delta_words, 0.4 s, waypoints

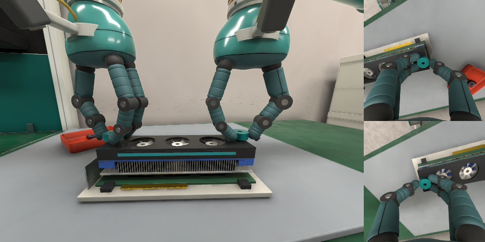R 88 51 187, 0 100 0, -99 0 15, 18, tips 0 -18 146, 12 16 147, -12 17 147. L -104 51 183, 0 100 1, -96 0 29, 17, tips 0 17 147, 12 -17 147, -12 -17 147. Base. Camera 140, 0 20 98, 100 0 0

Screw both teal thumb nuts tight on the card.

R near 2 cw 41 close 18t500517494i500490496m500486495 L right 1 down 1 away 2 cw 41 close 16t500479489i500519492m500519492
